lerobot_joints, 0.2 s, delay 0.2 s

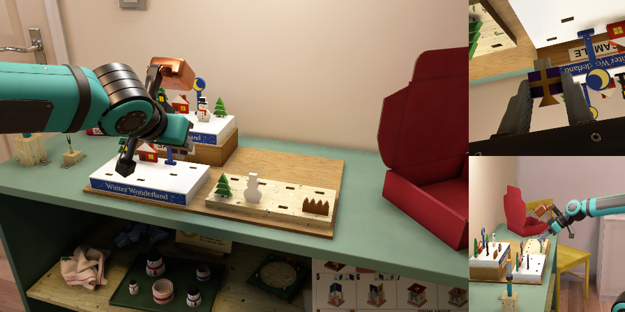R joints 48 -30 135 34 32 -44, 407 -285 138, 69 -33 -64, 43 90 0, 31. Camera -290 -325 454, 89 -9 -45, -10 -99 -1
{"j1.pos": 47.8, "j2.pos": -29.8, "j3.pos": 134.6, "j4.pos": 33.5, "j5.pos": 31.9, "j6.pos": -44.5, "grip.pos": 28}

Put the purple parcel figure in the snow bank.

{"j1.pos": 30.6, "j2.pos": -31.9, "j3.pos": 139.7, "j4.pos": 12.7, "j5.pos": 23.0, "j6.pos": -15.8, "grip.pos": 0}
